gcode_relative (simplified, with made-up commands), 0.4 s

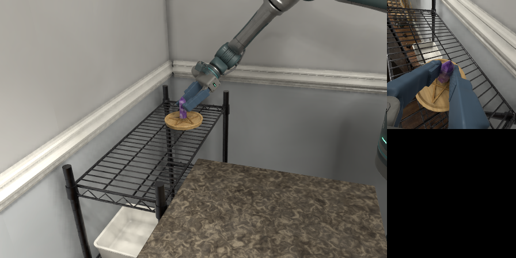R 818 -17 63, 52 62 -58, 77 -64 1, 23. Camera 401 1020 526, 30 -84 -45, -95 -33 -3

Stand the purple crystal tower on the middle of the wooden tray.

G91 G1 X-0.5 Y-1.1 Z-7.5 A0.0 B0.0 C0.0 S0.0
